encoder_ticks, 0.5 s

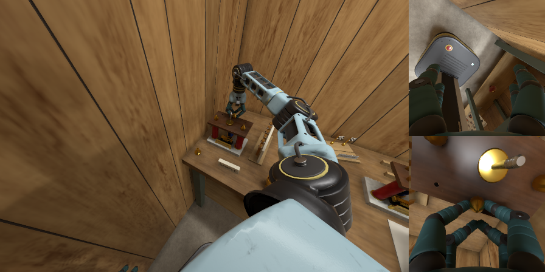R joints 56 69 -40 61 -109 99 127, 461 -591 931, 0 0 -100, 79 61 0, 17, tips 19 -16 130, 19 17 131, -19 6 129, -19 -4 129. L joints -42 12 0 132 -150 81 -40, 239 171 709, 11 -37 -92, 67 -65 34, 112, tips 19 66 131, 19 -66 131, -19 -66 131, -19 66 131. Torso joints 672. Base. Head -42 45. Camera 112 -56 1375, 53 -47 -71, -67 -74 0
2683,2835,1591,2737,810,3178,3495,17,19,-16,130,19,17,131,-19,6,129,-19,-4,129,1574,2181,2048,3552,340,2967,1593,112,19,66,131,19,-66,131,-19,-66,131,-19,66,131,672,0,0,2048,1571,2559

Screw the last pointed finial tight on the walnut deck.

2647,2857,1616,2758,825,3174,3849,2,19,0,123,19,-11,117,-19,-14,117,-19,15,117,1575,2181,2047,3552,339,2967,1593,112,19,66,131,19,-66,131,-19,-66,131,-19,66,131,672,0,0,2048,1571,2559
